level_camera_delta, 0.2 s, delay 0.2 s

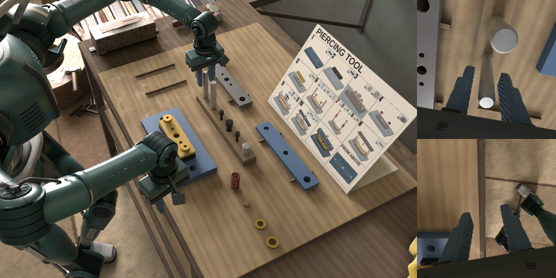R -106 921 578, 1 100 0, -76 0 -65, 35. L -16 947 1053, 0 100 0, -89 0 -46, 30. Base. Camera 1065, 0 76 65, 100 1 0

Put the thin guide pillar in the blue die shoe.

R500500500 L500502500500500500470 B500500500
